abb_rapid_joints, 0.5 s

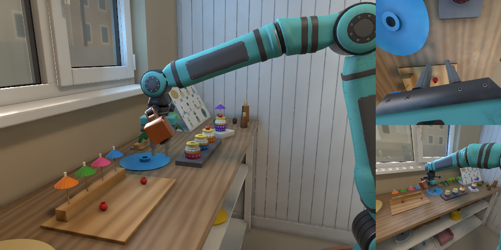R joints -24 9 100 0 72 -94, 678 267 84, 0 -1 -100, -89 -46 0, 34. Camera 87 903 373, 58 -78 -23, -80 -60 -2
MoveAbsJ [-23.6,8.8,99.6,-0.5,71.6,-93.9], vmax, fine, tool0;
g_MoveTo 34.2;

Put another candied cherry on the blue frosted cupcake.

MoveAbsJ [-30.8,12.2,98.3,-0.1,69.2,-88.1], vmax, fine, tool0;
